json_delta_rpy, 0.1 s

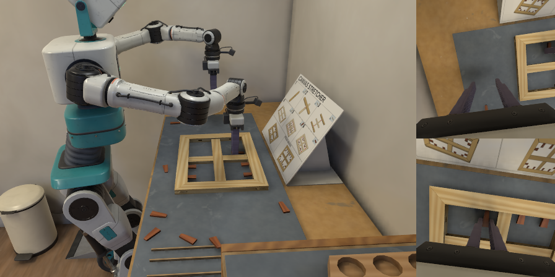R 533 -144 25, 0 1 -100, -24 -97 -1, 19. L 539 160 153, 0 0 -100, -23 -97 0, 58. Base. Camera 162 -1144 613, 23 86 -45, 96 -27 -3

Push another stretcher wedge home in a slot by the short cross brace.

{"right": {"position": {"x": 0.0, "y": -0.4, "z": 4.0}, "rotation": {"roll": -0.2, "pitch": 0.0, "yaw": 0.0}, "grip": 0.14}}
